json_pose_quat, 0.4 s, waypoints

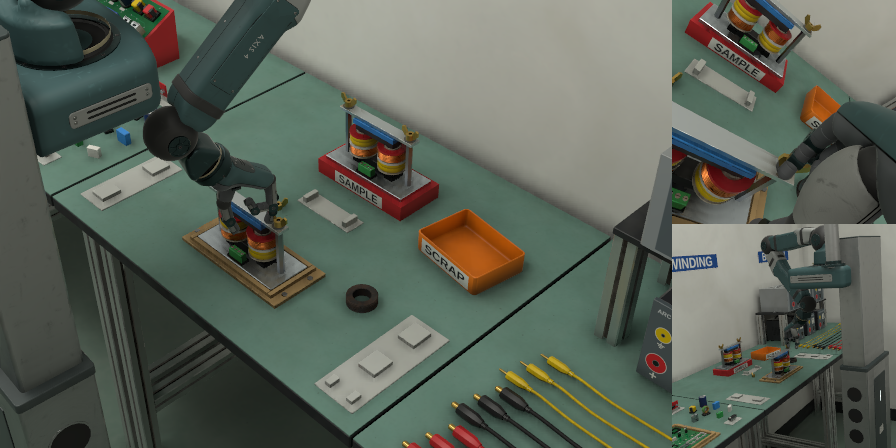R 291 -41 133, 0 0 -100, 97 -23 0, 25, tips 15 19 124, 14 76 125, 6 43 74. Base. Camera -419 -1096 1136, 50 60 -62, 76 -65 -1
{"arm": {"position": [0.291, -0.041, 0.133], "rotation": [0.001, 0.785, 0.619, 0.000], "gripper": 0.025, "thumb": [0.015, 0.019, 0.124], "index": [0.014, 0.076, 0.125], "middle": [0.006, 0.043, 0.074]}, "base": [0.000, 0.000, 0.000]}

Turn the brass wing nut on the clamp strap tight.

{"arm": {"position": [0.309, -0.038, 0.133], "rotation": [-0.001, 0.779, 0.627, -0.001], "gripper": 0.024, "thumb": [0.016, 0.020, 0.124], "index": [0.015, 0.073, 0.126], "middle": [0.006, 0.043, 0.073]}}
